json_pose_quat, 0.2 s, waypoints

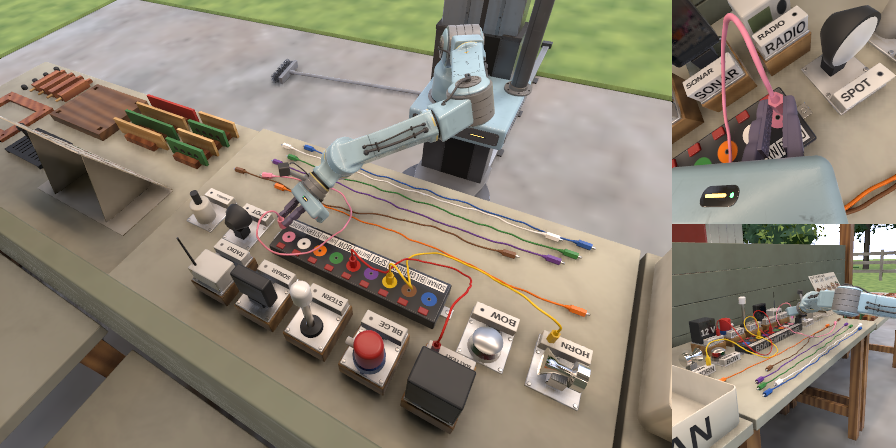R 836 -141 89, 79 -41 -45, -45 -89 2, 13. Camera 1246 317 768, -51 -38 -77, -51 86 -9
{"arm": {"position": [0.836, -0.141, 0.089], "rotation": [0.130, 0.829, -0.195, 0.507], "gripper": 0.013}}

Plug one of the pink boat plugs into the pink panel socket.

{"arm": {"position": [0.839, -0.130, 0.074], "gripper": 0.000}}
